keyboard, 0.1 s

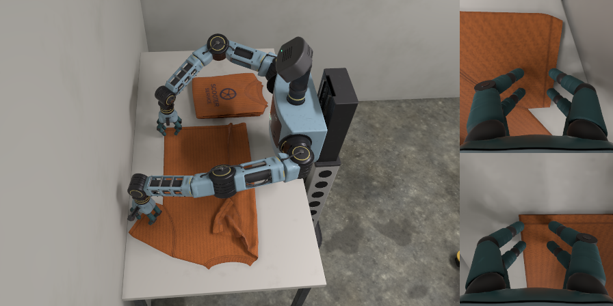R -236 1469 1252, 0 100 0, 100 0 8, 36, tips 19 -26 131, 19 26 131, -19 26 131, -19 -26 131. L -288 1469 804, 0 100 0, -89 0 45, 36, tips 19 26 131, 19 -26 131, -19 -26 131, -19 26 131. Base. Camera 1492, 2 79 61, 100 -3 0

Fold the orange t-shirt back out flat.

R> f1 L> f2
